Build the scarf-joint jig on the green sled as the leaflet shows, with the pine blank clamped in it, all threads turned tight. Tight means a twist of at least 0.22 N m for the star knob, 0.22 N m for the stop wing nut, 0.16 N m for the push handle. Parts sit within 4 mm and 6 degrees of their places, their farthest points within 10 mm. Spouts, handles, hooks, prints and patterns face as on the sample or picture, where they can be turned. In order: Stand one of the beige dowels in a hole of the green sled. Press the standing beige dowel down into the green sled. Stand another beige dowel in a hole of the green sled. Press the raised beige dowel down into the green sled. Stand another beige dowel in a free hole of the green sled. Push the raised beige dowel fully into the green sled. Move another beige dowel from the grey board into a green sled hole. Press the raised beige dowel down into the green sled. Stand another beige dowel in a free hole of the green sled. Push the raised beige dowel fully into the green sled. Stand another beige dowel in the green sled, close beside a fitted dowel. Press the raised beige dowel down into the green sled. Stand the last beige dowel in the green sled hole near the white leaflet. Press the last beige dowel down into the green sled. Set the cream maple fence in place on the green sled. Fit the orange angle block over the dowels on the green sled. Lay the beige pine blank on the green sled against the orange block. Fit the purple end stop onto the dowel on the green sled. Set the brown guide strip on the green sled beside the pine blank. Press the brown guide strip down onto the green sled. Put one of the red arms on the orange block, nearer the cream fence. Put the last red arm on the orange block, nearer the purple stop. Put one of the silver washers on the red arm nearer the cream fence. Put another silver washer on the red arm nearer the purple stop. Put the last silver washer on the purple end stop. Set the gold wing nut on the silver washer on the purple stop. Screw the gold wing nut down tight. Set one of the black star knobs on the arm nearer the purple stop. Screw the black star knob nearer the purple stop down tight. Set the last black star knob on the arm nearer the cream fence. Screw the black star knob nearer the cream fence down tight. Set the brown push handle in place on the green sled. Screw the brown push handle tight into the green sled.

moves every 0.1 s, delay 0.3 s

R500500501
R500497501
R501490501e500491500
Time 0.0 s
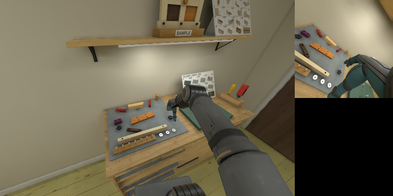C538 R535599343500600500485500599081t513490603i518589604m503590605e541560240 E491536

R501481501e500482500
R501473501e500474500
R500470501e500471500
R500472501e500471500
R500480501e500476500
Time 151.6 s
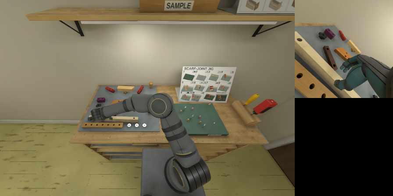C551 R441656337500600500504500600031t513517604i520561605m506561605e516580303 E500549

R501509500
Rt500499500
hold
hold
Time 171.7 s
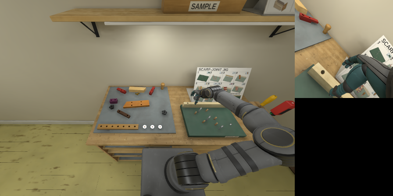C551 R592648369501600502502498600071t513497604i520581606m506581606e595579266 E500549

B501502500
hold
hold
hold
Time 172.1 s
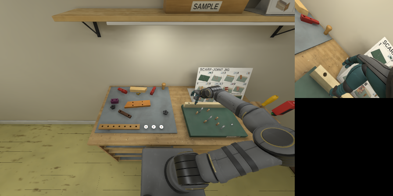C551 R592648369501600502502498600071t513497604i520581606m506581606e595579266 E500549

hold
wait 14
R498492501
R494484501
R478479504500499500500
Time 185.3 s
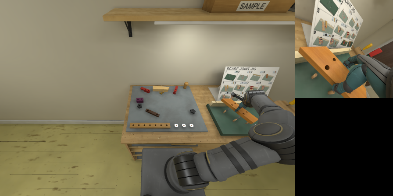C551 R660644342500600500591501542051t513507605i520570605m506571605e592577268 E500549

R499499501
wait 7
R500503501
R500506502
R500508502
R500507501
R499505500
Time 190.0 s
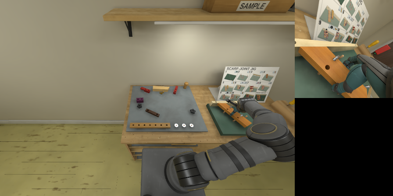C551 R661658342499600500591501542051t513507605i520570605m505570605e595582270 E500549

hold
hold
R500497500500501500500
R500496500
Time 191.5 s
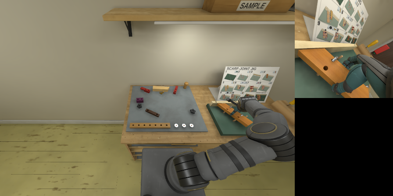C551 R661656342499600499591501541051t514507605i521570605m505570605e595581270 E500549

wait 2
R500498499504501500500
R500499499508501501500
R500500498508501501500
R500501499
R500502499
R500504500
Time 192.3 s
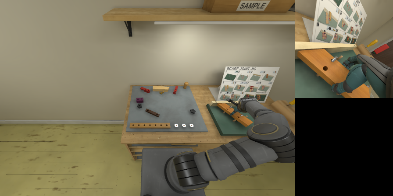C551 R661656342498600504591500541051t513506605i521570605m505570605e595581269 E500549

R500505500
R500506500
R500507500
R499508501
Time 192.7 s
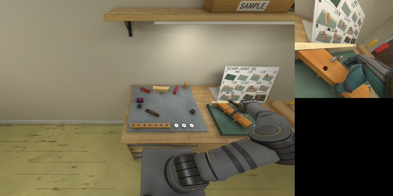C551 R661657342498600507591499541051t513506605i521570605m505570605e595580268 E500549

R499509501
R499509501
R500509501
R500508500
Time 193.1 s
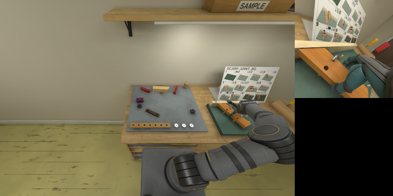C551 R661659342498600507591499540051t513507605i521570605m505570605e595581268 E500549

R500508500
R500508500
R500499500
hold
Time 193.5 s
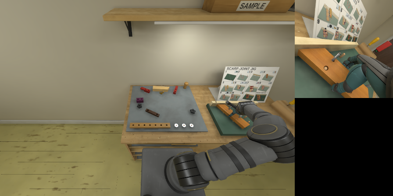C551 R661662342498600507591499540051t513507605i521570605m505570605e596582269 E500549

R500497501
hold
hold
hold
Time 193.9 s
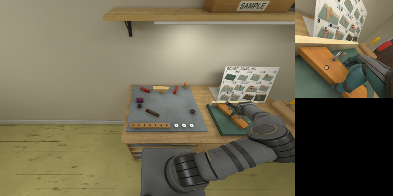C551 R661662342497600507591499540051t514507605i521570605m505570605e596582269 E500549

hold
R499500501498499498500t501531493i498485498m500486497
R498502501496499497500t503541488i497480497m500481495
R498508502496499497500i497479497
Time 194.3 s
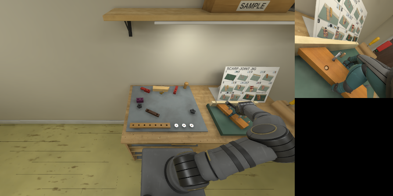C551 R661662342498600507591499540051t513507605i521570605m505570605e596582269 E500549

R499513501t503542487i498478496m500479494
R499514501t503541487i498477496
R500514501
R500513501
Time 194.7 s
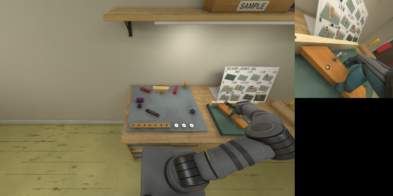C551 R661663342500600504591498541050t513508605i519570605m505570605e595582271 E500549

hold
hold
hold
R500506500t502522497i499489499m499489498
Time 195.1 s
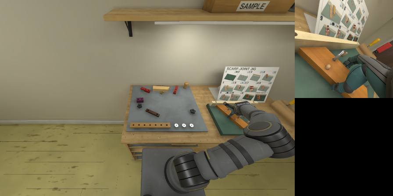C551 R661664343501600504591498542050t513507604i519569605m506570605e596582272 E500549

R500504500t501500500i500499500m500499500
Rt500499500i500501500m500501500
Rt500499500i500502500m500502500
Rt500499500i500502500m500502500
Rt500499500i500503500m500503500
R499498501t500492499i500508500m500508500
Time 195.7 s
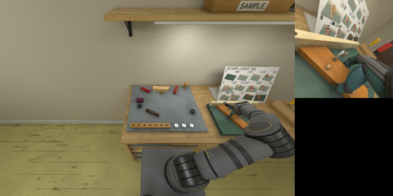C551 R661665342501600503591498542053t513505604i520570605m506571605e595583272 E500549

R500495501t500491499i500509500m500509500
R500487501t500493500i500505500m500506500
R499476501t500499501
R495459503t500502501
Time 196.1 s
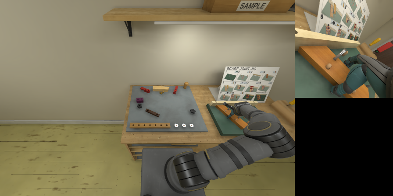C551 R661665342500600503591498541063t513501604i520576605m506576605e595583272 E500549

R488447507m500499500e487479490
R474445516500498500500t500502500e483476494
R460453524499496500500e480476498
R447469532499492500500t500501500e480479504
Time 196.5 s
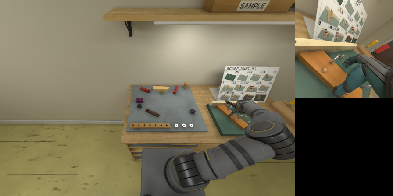C551 R660657343501600503591498541070t513497604i520579605m506580605e594580271 E500549

R440483537499488500500
R437493539499485500500
R436498540500482500500
R435499539500482500500
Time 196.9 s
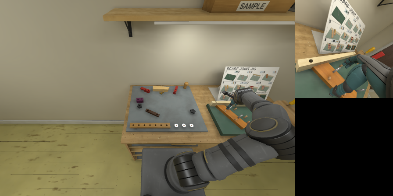C551 R648643350501600503589498546068t513499604i520579605m506579605e588573270 E500549

R435500539500481500500e491498513
R435500540499481500500e493501515
R435500540499481500500e495504517
R435500540499482501500
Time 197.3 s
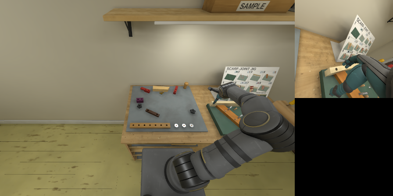C551 R628642362500600503579498561068t513499604i520579605m506579605e583569273 E500549

R435500540500482500500
R436500540500482500500
R436499540500481500500
R436499539500481500500e495513527
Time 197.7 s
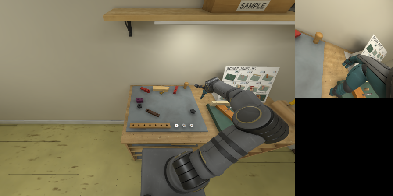C551 R607642375500600502565499576068t513499604i520579605m506579605e581569278 E500549

R435500539500481500500e494516529
R435500539500482500500e492519531
R435500540500482500500
R435500540500482500500
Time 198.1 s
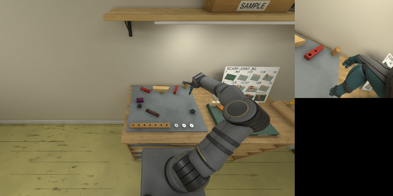C551 R587642387500600501548499588068t513499604i520579605m506579605e579572286 E500549

R436500540500481500500
R436500539500482500500
R436501539500483500500
R437507538500486500500
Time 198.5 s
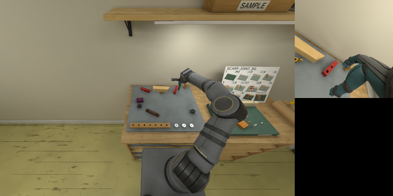C551 R567642400500600501530499595068t513499604i520579605m506579605e575578297 E500549

R440516536500490500500
R451531530500494500500
R465542521
R480541512e484528514
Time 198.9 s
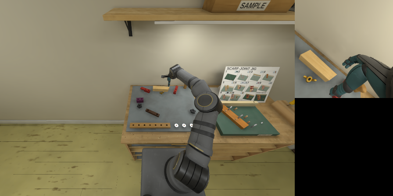C551 R547643412500600500512500599068t513499604i520579605m506579605e567587308 E500549

R491532506e495520506
R497519502e500511503
R500509501
hold
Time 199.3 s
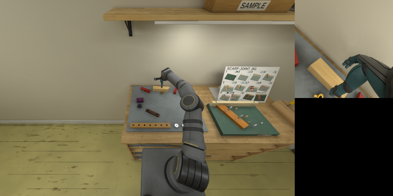C551 R536655419500600500509500600068t513499604i520579605m506579605e556598317 E500549

hold
hold
hold
hold
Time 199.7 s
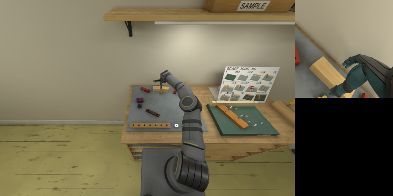C551 R535658420500600500509500600068t513499604i520579605m506579605e556601318 E500549

R501500499
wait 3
R502507499t500503500i500497500m500497500
R502515498500499500500t500508500i500491500m500494500
R502519498t500510500i500495500
R501517499t500505500i500495500m500495500
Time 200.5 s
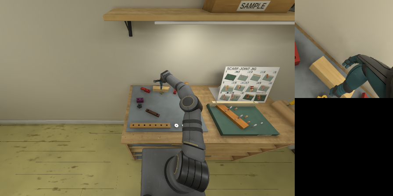C551 R535659419500600500509500600068t513499604i520579605m506579605e556601318 E500549

R501511499t500504500i500496500m500495500
R501507500i500498500m500499500
Rt500508500i500496500m500497500
Rt500501500i500499500m499500500
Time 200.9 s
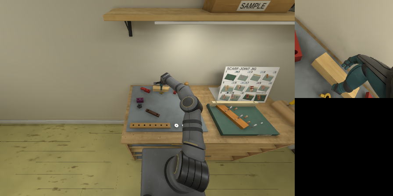C551 R536664419500600500508500600053t513507605i520572605m506573605e557603318 E500549

Rt500506500i500496500m500496500
Rt500498500i501500500m500498500
hold
hold
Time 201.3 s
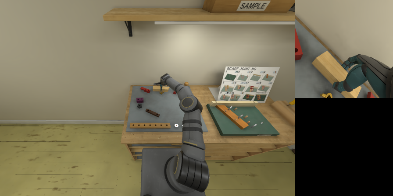C551 R536665419500600500508500600044t513512605i520568605m505570605e557603318 E500549

Rt500504500i500495500m500495500
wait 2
Rt500504500i500495500m500496500
Rt500499500i500499500m500501500
Rt500506499i499497500m500498500
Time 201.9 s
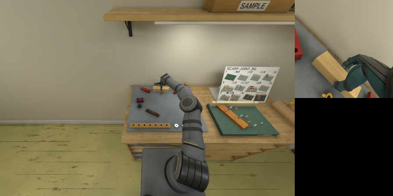C551 R536665419500600500508500600039t513514605i520565605m506565605e557603318 E500549

Rt501513498i499495499m500495499
Rt501518496i499492498m499492498
R500494500
R500484500i499491498m500492498
R500468499t501516497
R499450497
R498441492500497500500
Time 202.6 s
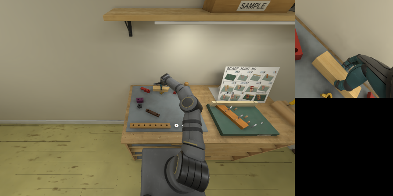C551 R536665419500600500508500600035t513516604i520564605m505564605e557603318 E500549

R494442485500492500500
R493454480500486500500e518474486
R492468480500481500500e522483486
R493480481500477500500
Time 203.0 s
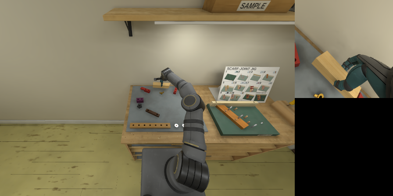C551 R535650418500600500507500600035t513516604i520563605m506563605e557598316 E500549

R493487482500475500500
R494491482500474500500
R493493482500474500500
R493495482499474500500
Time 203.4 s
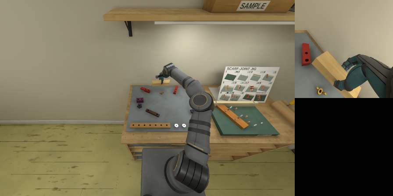C551 R533640412500600500486500599035t513516604i520563605m506563605e563591312 E500549

R493496482499474500500
R493498482499474501500
R493498482500474501500
R493499481500474501500
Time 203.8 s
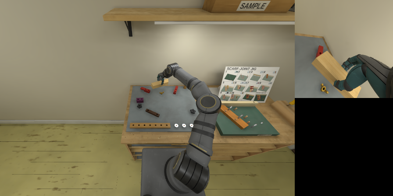C551 R530638406501600500459500591035t513516604i520563605m506563605e569591309 E500549

R493499481500475500500e510514500
R493499481500475500500
R493499482500475500500
R494499482500474500500
